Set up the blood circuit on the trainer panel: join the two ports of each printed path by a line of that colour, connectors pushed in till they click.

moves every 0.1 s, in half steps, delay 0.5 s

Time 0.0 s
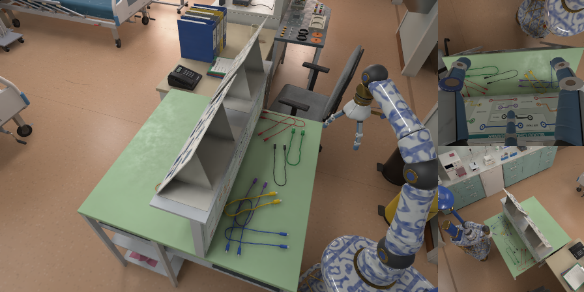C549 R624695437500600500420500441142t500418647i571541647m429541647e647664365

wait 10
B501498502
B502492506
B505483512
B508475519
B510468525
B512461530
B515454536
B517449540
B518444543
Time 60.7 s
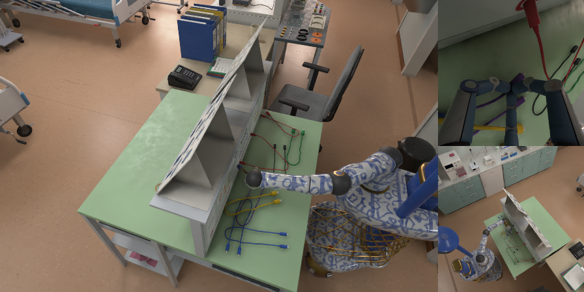C549 R545794446512583554594473521004t500490632i509505630m492505632e617730400

R519426488507480497500i494496496
R522426487508476498500t500509494
R522424487509474501500t500510493i493496494m514489488e554458465
R519424488509472501500t500511492i491495493m515489486
R515426490509472501500t500513491i489494491m517488484
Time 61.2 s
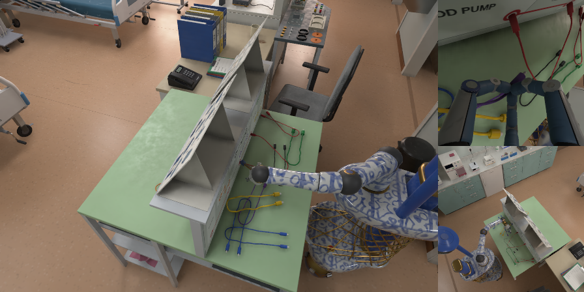C549 R548780444508582556592472528001t500491632i507504629m493506633e623720395

R511426493509474501500t500513490m518487483
R507424492509474501500i489493490
R501424494509472501500t500513490
R495426497508472502500
R489426498508474502500
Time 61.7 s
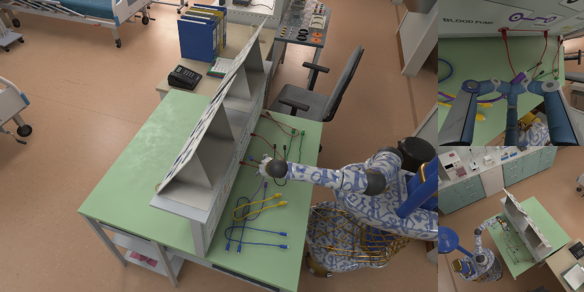C549 R553759440494578562583469547000t500492632i506504629m493506633e637707386

R486428501508476502500
R481430500507476504500
R484432500507476504500
R488430497507476504500
R494430494507476504500
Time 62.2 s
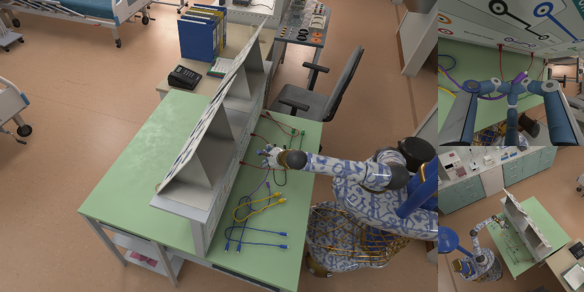C549 R553736439474573563567466566000t500492632i506504629m494507633e650693386

R502432492507476504500
R506432490506476506500
R507432488504478505500
R508434486504480505500
R508436486504480505500
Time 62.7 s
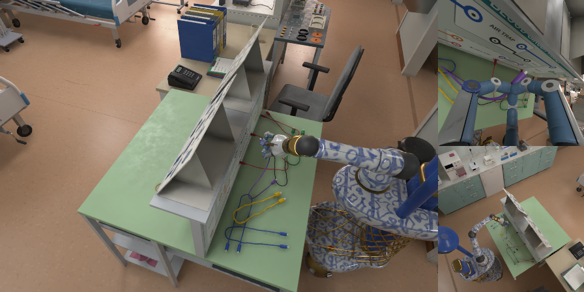C549 R549718438459568560552464577000t500492632i506504629m494507633e655687390

R509438485504480505500
R509438485504480505500
R509438485504480505500
R508440486504482505500t500510494i493496495m513489489
R508440486502482504500t500510493i492495494m514489488
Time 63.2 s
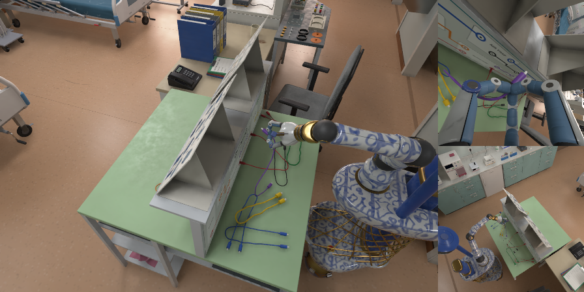C549 R550699435443563553536461585000t500492632i506504629m494507633e664677396

R509440485502482504500t500512492i490494493m516488486
R509442485503482507500t500513490i488493490m518487483
R508444484503482507500t500514489i488493489m518486482
R508444486502484504500i487493489
R507450488501484503500
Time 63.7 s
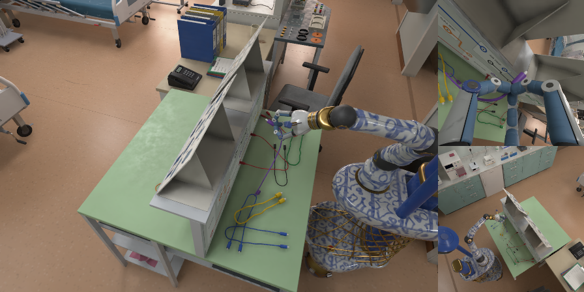C549 R552681430432559543521459589000t500492632i506504629m494507633e672671403

R505466491501488503500
hold
R500496500
hold
hold
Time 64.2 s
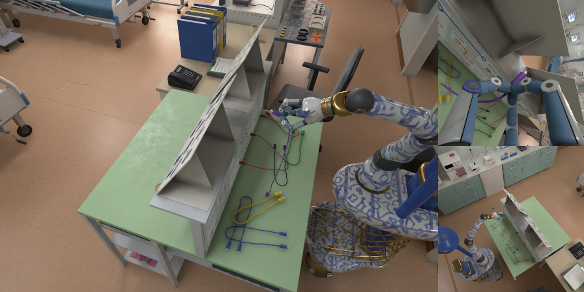C549 R554665425423555532508458590000t500492633i506504630m494507634e676666410

hold
hold
hold
hold
hold
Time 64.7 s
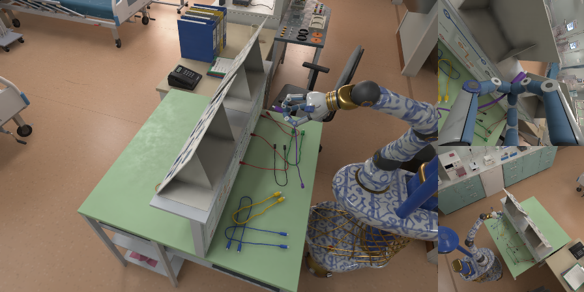C549 R555660424420554528503457590000t500492633i506504630m494507634e676665413

hold
hold
hold
hold
hold
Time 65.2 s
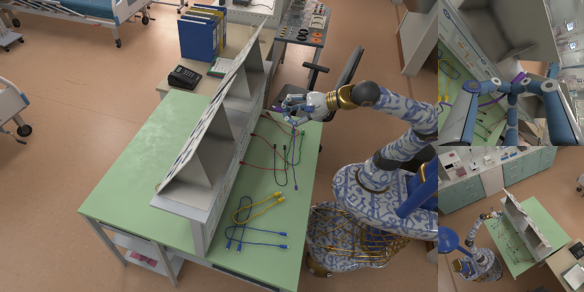C549 R555661424420554528503457590000t500492633i506504630m494507634e676665413

hold
hold
hold
hold
hold
